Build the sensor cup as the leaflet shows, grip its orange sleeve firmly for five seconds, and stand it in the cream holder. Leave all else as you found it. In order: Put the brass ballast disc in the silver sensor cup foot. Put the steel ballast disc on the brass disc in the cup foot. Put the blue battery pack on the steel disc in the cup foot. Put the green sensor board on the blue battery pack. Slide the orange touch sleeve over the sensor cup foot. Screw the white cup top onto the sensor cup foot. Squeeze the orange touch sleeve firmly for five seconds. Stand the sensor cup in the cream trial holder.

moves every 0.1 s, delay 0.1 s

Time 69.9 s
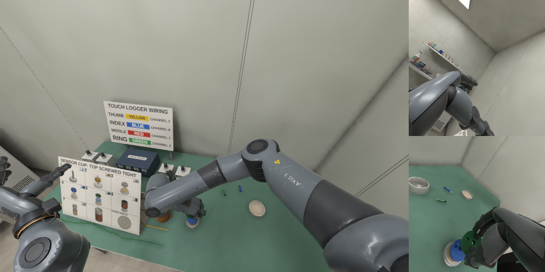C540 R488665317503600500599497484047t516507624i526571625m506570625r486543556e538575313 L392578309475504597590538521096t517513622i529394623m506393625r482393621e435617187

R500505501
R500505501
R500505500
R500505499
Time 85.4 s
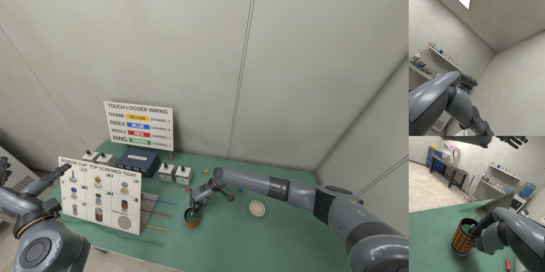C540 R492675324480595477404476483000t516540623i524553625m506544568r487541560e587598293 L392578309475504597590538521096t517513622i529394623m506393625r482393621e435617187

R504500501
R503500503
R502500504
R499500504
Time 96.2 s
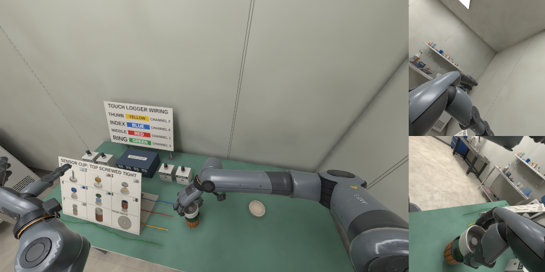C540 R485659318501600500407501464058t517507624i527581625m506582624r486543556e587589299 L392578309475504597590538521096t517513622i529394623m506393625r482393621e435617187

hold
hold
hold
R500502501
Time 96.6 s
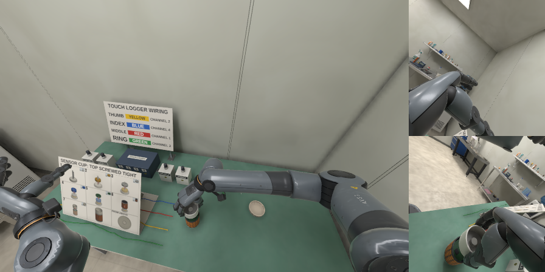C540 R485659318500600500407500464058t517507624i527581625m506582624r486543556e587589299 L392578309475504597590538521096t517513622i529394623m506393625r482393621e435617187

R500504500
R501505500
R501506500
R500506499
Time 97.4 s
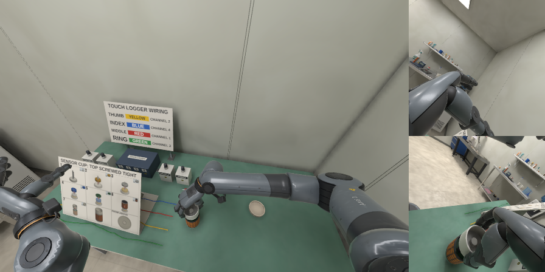C540 R486664318500600499407500464058t517507624i527581625m506582624r486543556e587591298 L392578309475504597590538521096t517513622i529394623m506393625r482393621e435617187

R501505499
R500505500
R500505500
R500505500
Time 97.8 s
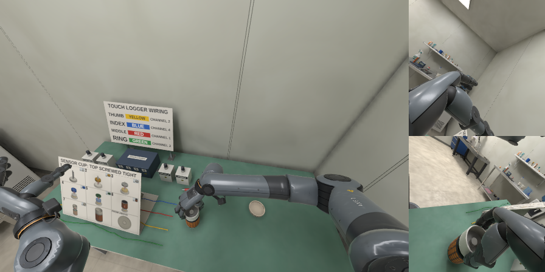C540 R486667318500600500407500464058t517507624i527581625m506582624r486543556e586592298 L392578309475504597590538521096t517513622i529394623m506393625r482393621e435617187

R500505500
R500505500
R500505500
R500500500
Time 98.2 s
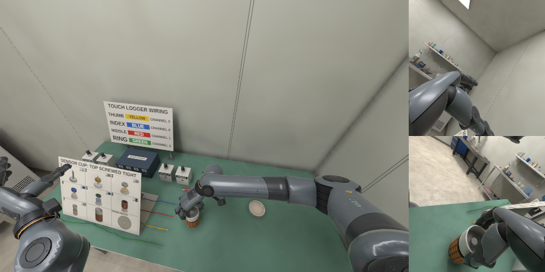C540 R486668318500600500407500464058t517507624i527581625m506582624r486543556e586593298 L392578309475504597590538521096t517513622i529394623m506393625r482393621e435617187

R500499500
hold
hold
hold
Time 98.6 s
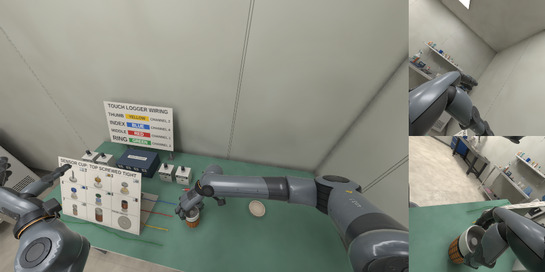C540 R486668318500600499407500464058t517507624i527581625m506582624r486543556e586593298 L392578309475504597590538521096t517513622i529394623m506393625r482393621e435617187

hold
R500500500500504500500
R500502500501515499500t500521499
R500503500501526499500
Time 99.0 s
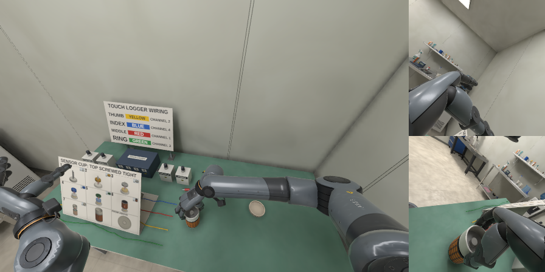C540 R486668318500600500404500474058t517506624i527581625m506581624r486543556e587594296 L392578309475504597590538521096t517513622i529394623m506393625r482393621e435617187

R500503500500531500500
R500504501500532500500
R500503501500534500500
R500503501501536500500
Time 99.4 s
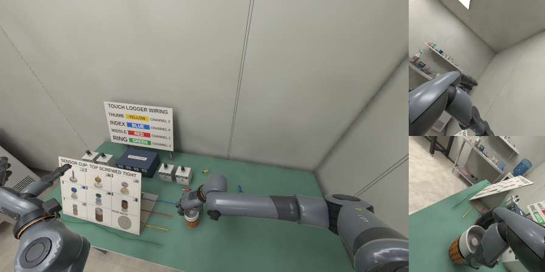C540 R485668319500600499402500522058t515506624i527580625m506581624r486543556e591603284 L392578309475504597590538521096t517513622i529394623m506393625r482393621e434617187

R500503500501536500500t503521499
R500504500501537500500
R500504500500539500500
R501503500500541499500
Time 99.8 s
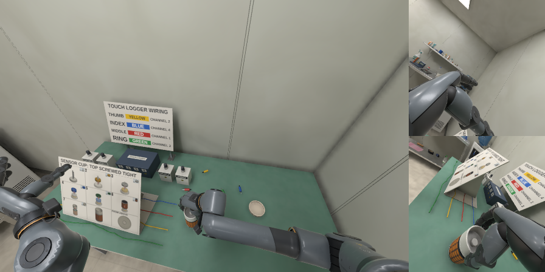C540 R485668319499600500429500571058t515506624i527580625m506582624r486543556e585618265 L392578309475504597590538521096t517513622i529394623m506393625r482393621e434617187

R501504500500544499500t504522499
R501504500501547499500
R501504500501548499500
R501503499500548499500
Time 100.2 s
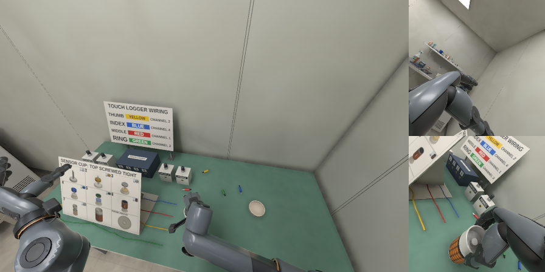C540 R486668320500600500491500600058t516506624i527580625m506582624r486543556e567627250 L392578309475504597590538521096t517513622i529394623m506393625r482393621e435617187

R501503499500547500500
R500504499501545499500
R501504499500544499500e452496498
R501503499500537499500
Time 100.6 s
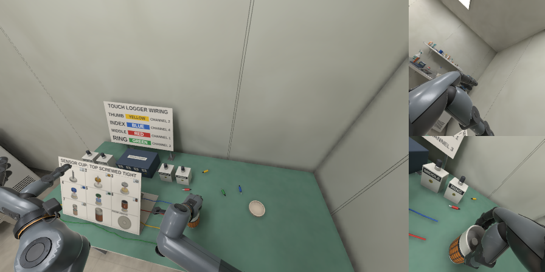C540 R486669320499600500556500583058t517507624i527581625m506582624r486543556e545628245 L392578309475504597590538521096t517513622i529394623m506393625r482393621e435617187

R500503499500521499500
hold
hold
hold
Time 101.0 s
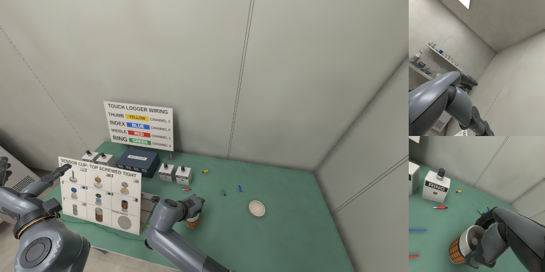C540 R486668320500600500571500571058t517507624i527581625m506582624r486543556e539627245 L392578309475504597590538521096t517513622i529394623m506393625r482393621e434617187

R500500500500500500500
hold
hold
hold
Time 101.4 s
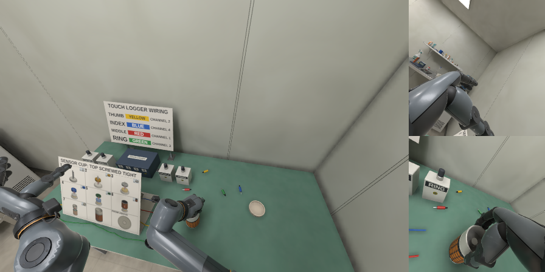C540 R487668320500600500571500571058t517507624i527581625m506582624r486543556e539627245 L392578309475504597590538521096t517513622i529394623m506393625r482393621e435617187

R500500500
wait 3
Rt503518499i499490499m500491499
Rt501507500i500496500m500496500
Rt500499500i500501500m500501500
Ri500501500
Rt500498500i500502500m500502500
Rt500498500i500502500m500502500
Rt500496500i500505500m500505500
Ri501507500m500506500r500499505
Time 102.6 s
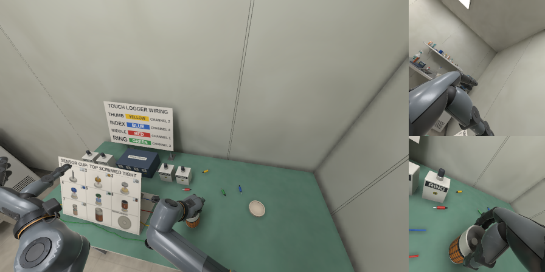C540 R487668320500600500571500571067t517502624i527586625m506587625r486543556e539627245 L392578309475504597590538521096t517513622i529394623m506393625r482393621e435617187

Rt500499500r500497506
Rt500501500r500499506
Rt500499500i500504500m500504500r500499505
R500501499499494500500t500497500i500504500m500504500r500499505e509502504
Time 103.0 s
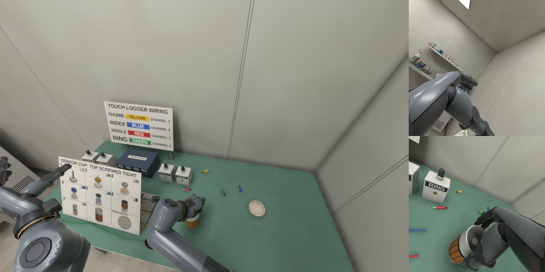C540 R487668320500600500571500571073t517502624i528591625m506591625r487541563e539627245 L392578309475504597590538521096t517513622i529394623m506393625r482393621e435617187

R500502497499485499500e522504508
R500502498499471499500m500502500
R500501499499458500500
R500500499499452501500
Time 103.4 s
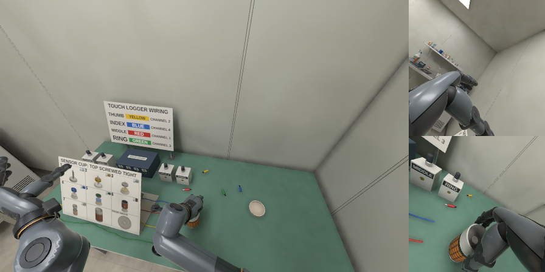C540 R486669319501600499527500596079t517499624i528594625m506594625r487540566e553628248 L392578309476504597590538521096t517513622i529394624m506393625r482393621e435617187

R500500499500451501500
R500500500500450501500
R500500500499449501500e551484526
R500499500499450501500
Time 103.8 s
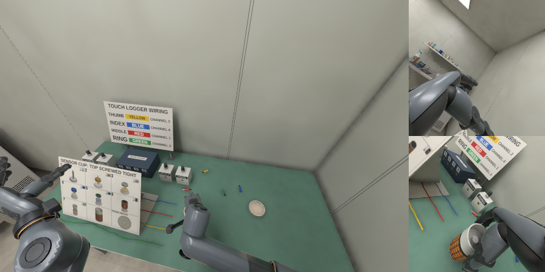C540 R486669319501600500461501592079t517499624i528594625m506595625r487540566e576624255 L392578309476504597590538521096t517513622i529394623m506393625r482393621e435617187

R500499501499451501500
R500499501499453501500e533466548
R500499500499454501500
R500499501499456501500
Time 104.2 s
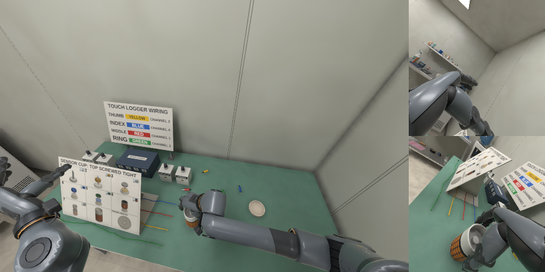C540 R486669318501600500406501535079t517499624i528594625m506595625r487540566e590611275 L392578309475504597590538521096t517513622i529394623m506393625r482393621e434617187

R500500501499458501500
R501499501499459501500
R501499502499460500500e486468540
R500499502499461500500
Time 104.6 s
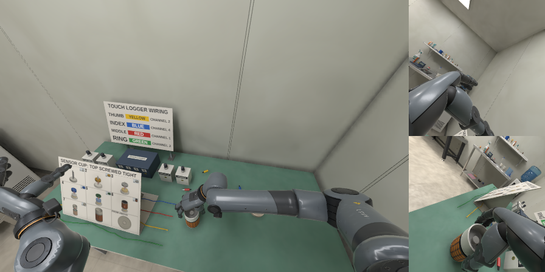C540 R487669318501600501403501474079t517499624i528594625m506595625r487540566e589594295 L392578309475504597590538521096t517513622i529394623m506393625r482393621e435617187

R499499500498461500500
R499498500498459500500
R498499499499456500500
R499499500499454500500
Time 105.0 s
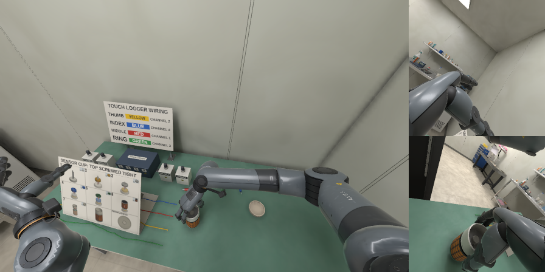C540 R487669318500600500431500427079t517499624i528594625m506595625r487540566e576590304 L392578309475504597590538521096t517513622i529394623m506393625r482393621e435617187

R499499500499452499500t500501500m500498500
R499499500499450499500t500503500
R499499500499450500500t500500499m500499500
R499499500500467500500t500503500i500499500m500498500
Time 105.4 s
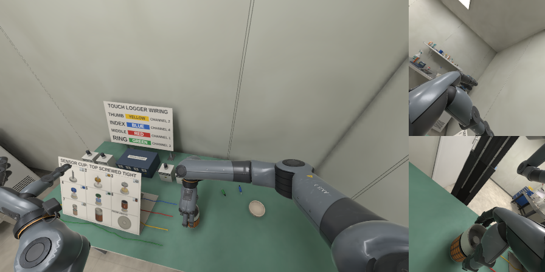C540 R487669318499600499505499400077t517500623i528594625m506593625r487540566e557588309 L392578309475504597590538521096t517513622i529394623m506393625r482393621e435617187

R499499500500487499500t500499500m500500499
Rt500500501m500500499
Rt500499500m500501500
Rt500501500m500498501
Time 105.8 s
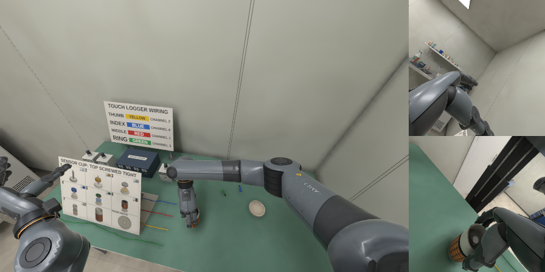C540 R487669319500600499510499401076t517500624i528593625m506593624r487540566e553588309 L392578309475504597590538521096t517513622i529394623m506393625r482393621e434617187

Rt500503500i500496500m500494501
Rt500504500m500495500
Rt500504500m500495500
Rt500504500i500496500m500495500
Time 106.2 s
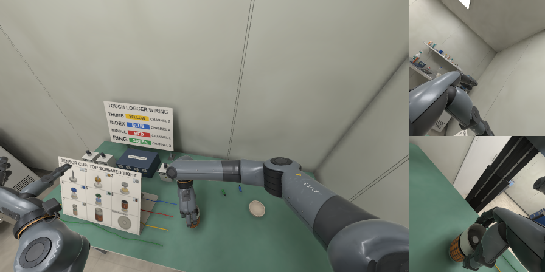C540 R487669319500600499510499400067t517504624i527589625m506587625r487540566e554588309 L392578309475504597590538521096t517513622i529394623m506393625r482393621e435617187

Rt500504500m500495500
Rt500504500i500496500m500495500
Ri500496500m500501500
Rt500499500i500496500m500501500
Ri500496500
Rt500505500i500499500m500496499
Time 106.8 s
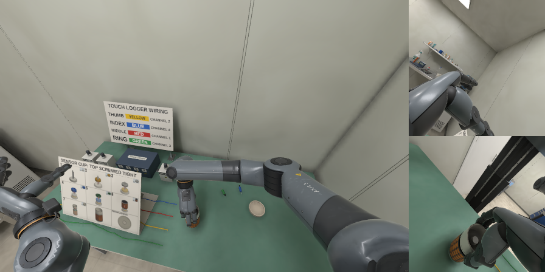C540 R487669318500600499510499400061t517507624i527584625m506585625r487540566e554588309 L392578309475504597590538521096t517513622i529394623m506393625r482393621e435617187

Rt500513500i500495500m500493499r500500498
Rt501521498i499491499m500490498r500500497
R500501500500506500500m500490498
R500502499500515500500t501520498i499490499m500489498r500500497
R500502499500529500500r500500497e525502497
R500502499501544500500
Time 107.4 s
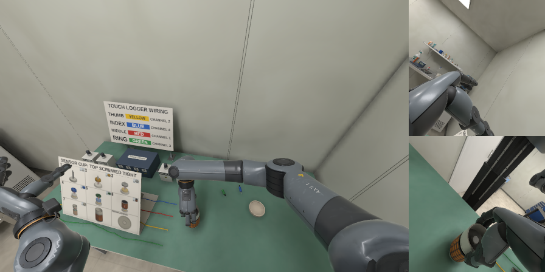C540 R487669318501600500493500400058t517509624i527583625m506584624r487540563e559589308 L392578309475504597590538521096t517513622i529394623m506393625r482393621e435617187

R500502500501549500500r500500497
R500502500500548501500
R500502500500543501500e538502486
R500502500500539501500r500501498
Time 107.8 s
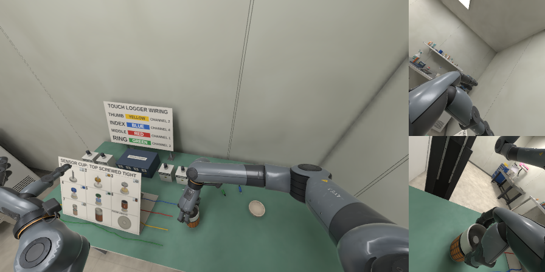C540 R486669318501600500430500429058t516509624i527583625m506584624r487540559e577591303 L392578309476504597590538521096t517513622i529394623m506393625r482393621e434617187

R500502500500536500500
R500502500500533500500
R500501500501532500500t502520498r500501499
R500501500501533500500
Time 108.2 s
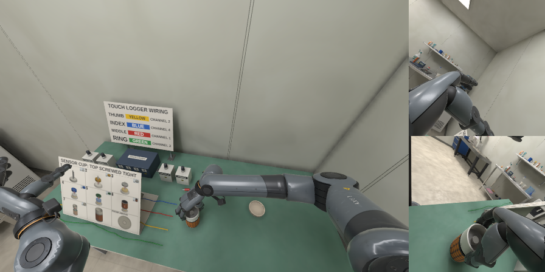C540 R486669319501600499403501474058t516509624i527583625m506584624r487541558e588593297 L392578309475504597590538521096t517513622i529394623m506393625r482393621e435617187

R500501500501534501500
R500501499501535500500r500501499
R500501499500537500500
R500501500500538500500
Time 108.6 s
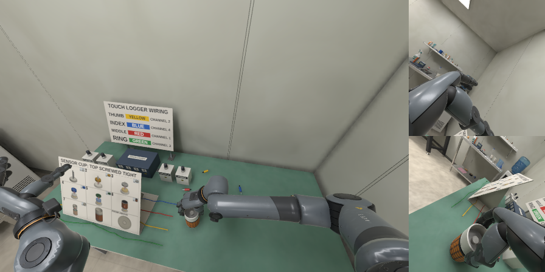C540 R486669319500600499405501532058t516509624i527583625m506584624r486542557e592605281 L392578309475504597590538521096t517513622i529394623m506393625r482393621e435617187

R500501499501539500500
R500501499501540499500
R500501500501544499500
R500501500501548499500
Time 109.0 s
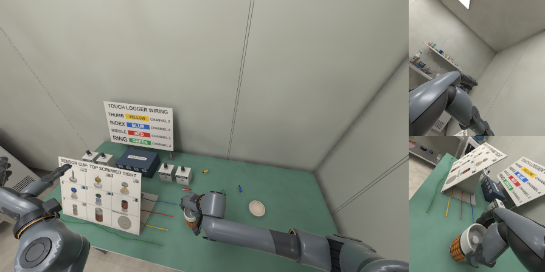C540 R486670319500600499442501581058t517509624i527583625m506584624r486543556e583620262 L392578309475504597590538521096t517513622i529394623m506393625r482393621e435617187

R500500499501550499500e454523466
R500500499501552499500
R500500499501551499500e452510492
R500500499501550499500e453504501
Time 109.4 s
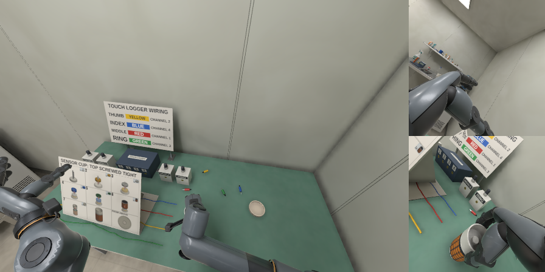C540 R486670319499600499506501600058t517509624i527583625m506584624r486543556e563628251 L392578309475504597590538521096t517513622i529394623m506393625r482393621e435617187

R500500500501548499500
R500500499500545499500e453497503
R499500499500530499500
R499500499e490498506
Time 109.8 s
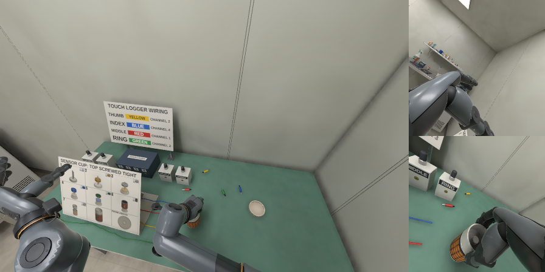C540 R487670319500600500569500572058t516509624i527583625m506584624r486543556e545627252 L392578309475504597590538521096t517513622i529394623m506393625r482393621e435617187

R500499500500502500500
R500500500
hold
Rt503517499i499492500m500491499
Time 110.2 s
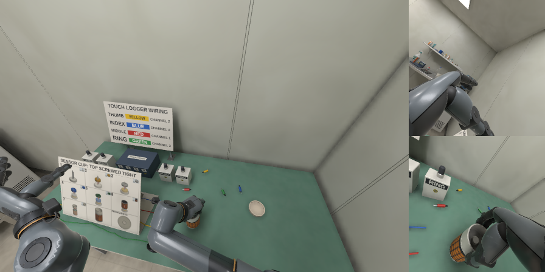C540 R487670319500600499570500571058t516509624i527583625m506584624r486543556e545627253 L392578309475504597590538521096t517513622i529394623m506393625r482393621e434617187

Rt501507500i500496500m500496500
Rt500499500i500501500m500501500
Rt500499500
Rt500498500i500502500m500502500
Rt500498500i500502500m500502500
Rt500496500i500505500m500504500r500500501
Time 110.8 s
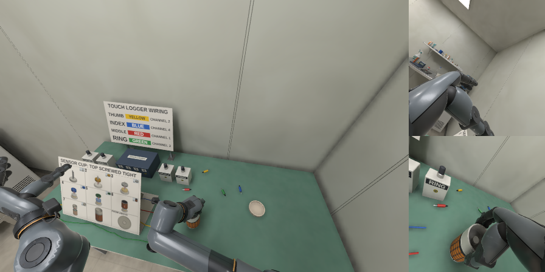C540 R487670319500600500570500571063t516506624i527586625m506587625r486543556e545627253 L392578309475504597590538521096t517513622i529394623m506393625r482393621e435617187

Rm500504500r500499505
Rt501498500r500497506
Rt501499500m500501500r500498507
Rt501498500i500502500m500501500r500499505
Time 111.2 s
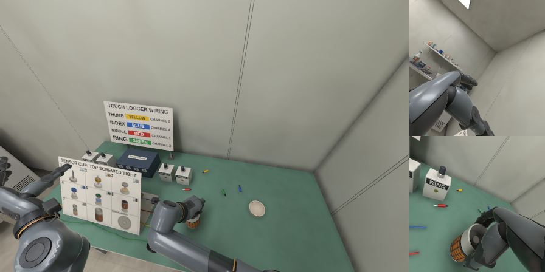C540 R486670319500600500570500571070t517503624i527590625m506591625r487540562e545627253 L392578309475504597590538521096t517513622i529394623m506393625r482393621e435617187

R501498499500494500500t500495500i500505500m500504500r500500504
R501496499500485500500t500496500
R501497500500471500500
R501499501500457500500e551499510
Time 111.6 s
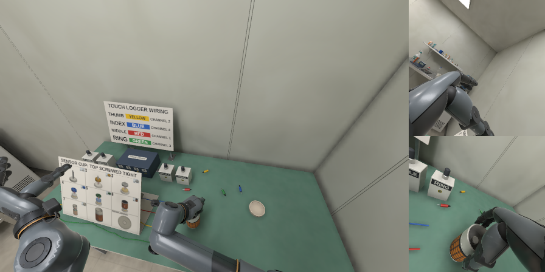C540 R487669319500600500558500582078t517499624i528594625m506594625r487540566e553628253 L392578309475504597590538521096t517513622i529394623m506393625r482393621e435617187

R501501500500449500500
R500501500499447501500
R500500500499447501500e555480524
R499499500500447501500
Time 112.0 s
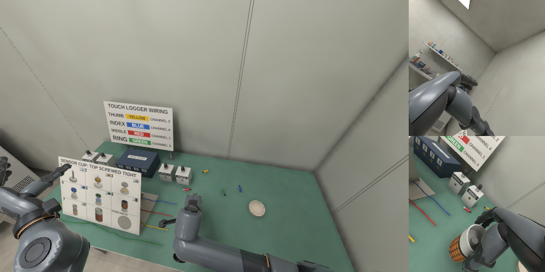C540 R486669319501600500485500599079t517499624i528595625m506594625r487540566e577622262 L392578309476504597590538521096t517513622i529394623m506393625r482393621e434617187

R499499500500448501500
R500500500499450500500e534462541
R501499500499454500500
R501499501499458501500
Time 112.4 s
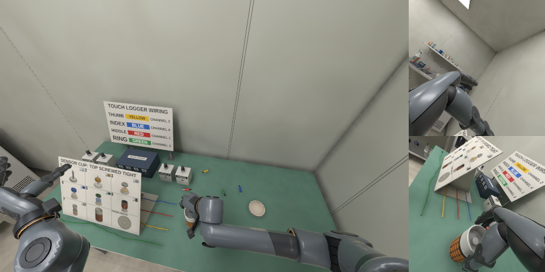C540 R486669318501600501415501553079t517499624i528595625m506594625r487540566e591607279 L392578309475504597590538521096t517513622i529394623m506393625r482393621e434617187

R500499501499461501500
R500499501499462501500
R500500501499463500500
R501500502499465500500
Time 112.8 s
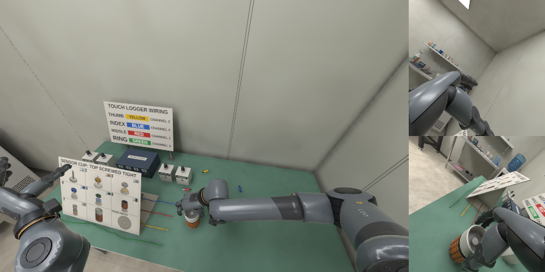C540 R486669318500600501400500504079t517499624i528595625m506594625r487540566e590588298 L392579309475504597590538521096t517513622i529394623m506393625r482393621e435617187

R501499503499467499500e477471529
R500498502499468499500
R499499500499466500500
R499499500499464500500
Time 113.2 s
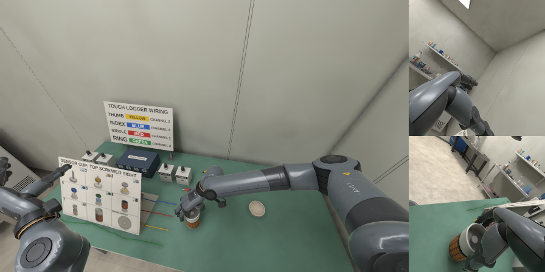C540 R487669318500600501411501454079t517499624i528595625m506594625r487540566e581581307 L392579309475504597590538521096t517513622i529394623m506393625r482393621e435617187

R500499499499460499500
R500499500499454499500t500501500i500498500m500499500
R499499501499450499500t500504500m500498500
R499499500499450499500t500501500i500499500m500499500e452499508
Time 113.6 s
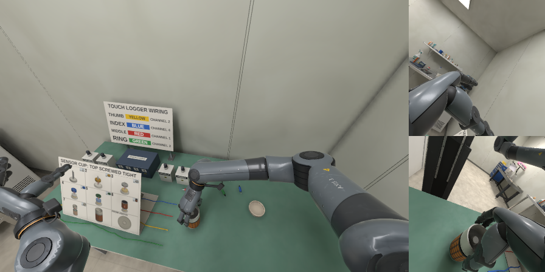C540 R487669318499600500466500406077t517500624i528593625m506594624r487540566e565583311 L392579309475504597590538521096t517513622i529394623m506393625r482393621e435617187

R499498500499466499500
R499498500500486499500t500499500
hold
hold
